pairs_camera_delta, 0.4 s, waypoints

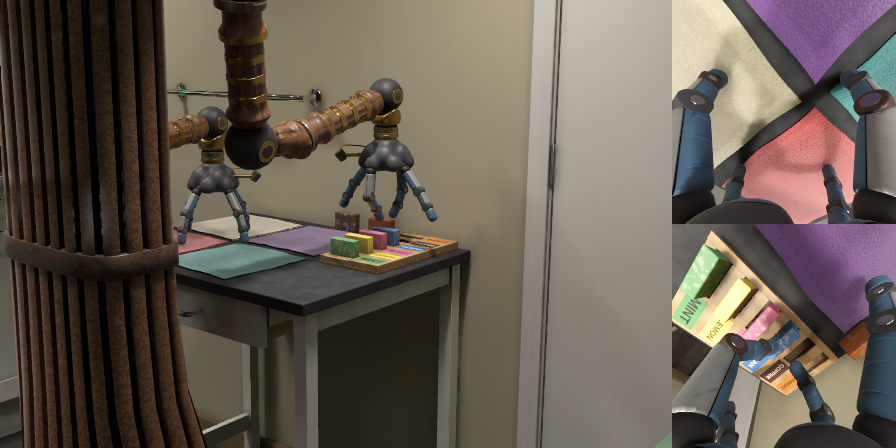R 122 -27 2165, 2 98 22, 66 -18 73, 30, tips 0 -24 178, 134 0 166, 0 25 178, -135 0 167. L -314 19 2322, 0 98 20, 76 13 -64, 195, tips 0 110 179, 110 0 179, 0 -110 179, -110 0 179. Base. Camera 1327, 0 -98 -20

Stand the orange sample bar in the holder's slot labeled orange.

R: position x=-6 y=-25 z=+73 rotation rx=+13.8 ry=-3.1 rz=-11.5 grip=+5 thumb thumb_x=+0 thumb_y=-3 thumb_z=+1 index index_x=+11 index_y=+0 index_z=-9 middle middle_x=+0 middle_y=+3 middle_z=+1 ring ring_x=-11 ring_y=+0 ring_z=-8 | L: position x=+0 y=+0 z=+0 rotation rx=+0.0 ry=+0.0 rz=+0.0
